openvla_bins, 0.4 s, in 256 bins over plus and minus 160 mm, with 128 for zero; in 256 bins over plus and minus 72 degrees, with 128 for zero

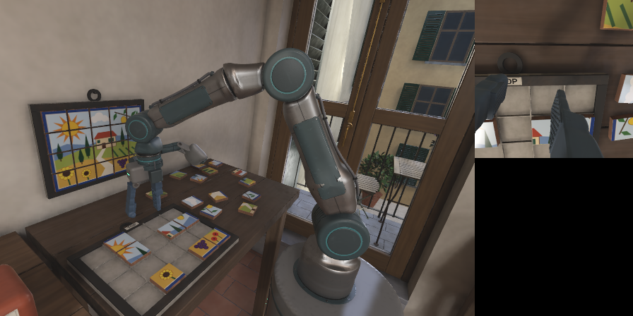R -249 144 724, -4 92 39, 76 -23 60, 61. Base. Camera 1332, 10 -93 -35

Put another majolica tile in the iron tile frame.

152 108 192 126 147 135 172 128 128 128
